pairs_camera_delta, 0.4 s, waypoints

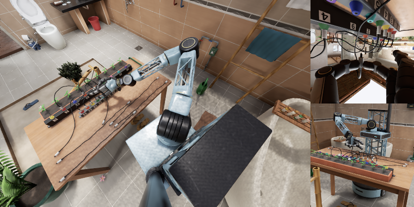R -463 -141 839, -97 12 20, 0 87 -49, 6, tips 0 -18 158, 30 95 176, 0 11 158, -30 95 176. Base. Camera 829, 0 -49 -87

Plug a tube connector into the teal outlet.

position x=-18 y=+45 z=+57 rotation rx=+0.0 ry=+0.0 rz=+0.1 grip=-6 thumb thumb_x=+0 thumb_y=+23 thumb_z=-17 index index_x=+0 index_y=+0 index_z=+0 middle middle_x=+0 middle_y=-33 middle_z=-26 | base forward=+0 left=+0 turn_left=+0.0
